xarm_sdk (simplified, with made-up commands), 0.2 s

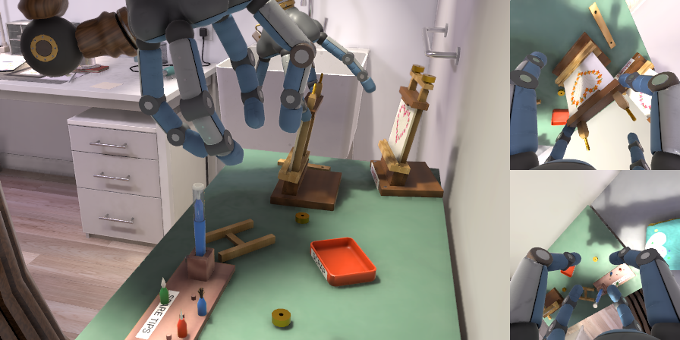R 497 -244 1118, 35 0 -94, -93 13 -34, 75, tips 0 -47 179, 48 0 178, 0 47 178, -48 0 179. L 572 252 1010, 35 -6 -94, 15 99 -1, 118, tips 0 69 179, 116 0 177, 0 -69 179, -115 0 177. Camera 555 -733 1283, -8 92 -39, 100 9 1
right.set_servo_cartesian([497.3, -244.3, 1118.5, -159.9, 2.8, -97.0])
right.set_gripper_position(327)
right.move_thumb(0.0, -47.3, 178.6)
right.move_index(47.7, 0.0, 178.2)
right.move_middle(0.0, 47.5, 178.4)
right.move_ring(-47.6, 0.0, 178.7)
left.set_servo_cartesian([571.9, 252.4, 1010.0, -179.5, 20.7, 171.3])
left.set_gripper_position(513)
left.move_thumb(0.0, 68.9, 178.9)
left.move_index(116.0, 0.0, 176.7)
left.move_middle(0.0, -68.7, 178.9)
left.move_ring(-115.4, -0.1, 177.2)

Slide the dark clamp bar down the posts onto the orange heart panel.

right.set_servo_cartesian([497.3, -244.2, 1118.5, -159.9, 2.8, -97.0])
right.set_gripper_position(328)
right.move_thumb(0.0, -47.2, 178.5)
right.move_index(47.7, 0.1, 178.2)
right.move_middle(0.2, 48.4, 178.4)
right.move_ring(-47.4, -0.2, 178.7)
left.set_servo_cartesian([571.8, 252.7, 1009.6, -179.6, 20.7, 171.2])
left.set_gripper_position(520)
left.move_thumb(0.0, 69.2, 178.7)
left.move_index(115.9, 0.0, 176.9)
left.move_middle(-0.5, -70.2, 178.9)
left.move_ring(-115.1, -0.1, 177.4)
